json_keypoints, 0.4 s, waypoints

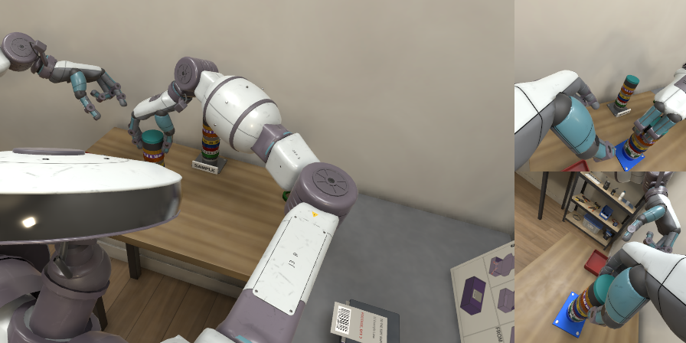R 650 360 167, 0 0 -100, -32 95 0, 49, tips 22 22 153, 30 92 155, 5 91 154. L 652 529 218, 3 -71 -70, -100 -3 -1, 50, tips 21 -10 154, 21 -106 155, 8 -54 93. Camera 16 -301 792, 71 36 -61, 53 -84 12
{"right": {"points": [650.4, 360.5, 286.7, 661.6, 327.9, 166.7, 639.3, 393.0, 166.7], "thumb": [21.8, 22.5, 153.2], "index": [29.7, 92.0, 154.6], "middle": [5.3, 91.3, 154.2]}, "left": {"points": [648.4, 614.2, 302.1, 616.7, 527.9, 217.4, 686.4, 530.0, 218.0], "thumb": [20.9, -10.2, 153.8], "index": [21.2, -106.3, 154.8], "middle": [8.2, -54.4, 92.7]}}

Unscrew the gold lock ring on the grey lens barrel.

{"right": {"points": [650.7, 361.7, 287.6, 669.3, 332.6, 167.5, 630.5, 390.5, 167.7], "thumb": [22.3, 21.5, 154.2], "index": [28.9, 92.1, 154.7], "middle": [5.6, 92.2, 154.1]}, "left": {"points": [648.7, 614.3, 301.9, 617.0, 528.0, 217.3, 686.8, 530.0, 217.9], "thumb": [20.9, -10.1, 153.8], "index": [20.7, -106.4, 154.7], "middle": [8.2, -54.4, 92.2]}}
